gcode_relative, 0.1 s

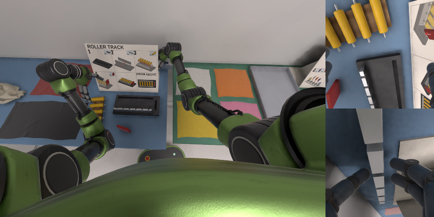R 772 -63 836, 6 50 -86, -98 20 5, 27, tips 0 -22 145, 12 22 147, -12 22 146. L 524 313 966, 0 0 -100, 90 -45 0, 126, tips 0 76 146, 12 -74 147, -12 -74 147. Base. Head -9 66. Camera 94 -8 1544, 40 -6 -91, -15 -99 0

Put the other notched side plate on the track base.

T1 G91 G1 X0.0 Y0.0 Z0.0 A0.0 B0.0 C0.0 S27.3
T1 M100 (index) 0.0 0.0 -1.2
